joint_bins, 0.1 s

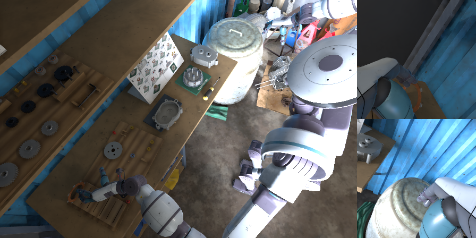R joints 62 140 -78 133 66 -11 48, 299 -653 152, 0 0 -100, 94 -35 0, 119, tips 21 -14 152, 30 130 154, 6 130 155. L joints 47 64 -22 98 2 -51 142, 837 622 143, 89 -13 -43, -18 -98 -6, 119, tips 21 14 152, 34 -126 155, 9 -130 155. Torso joints 447. Base. Camera 327 560 1185, 23 -37 -90, -89 -45 -5

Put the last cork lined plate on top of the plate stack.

128 128 128 128 128 128 128 255 128 128 128 128 128 128 128 128 128 127 122 132 119 120 133 135 255 128 128 128 128 128 128 128 128 128 128 128 128 128
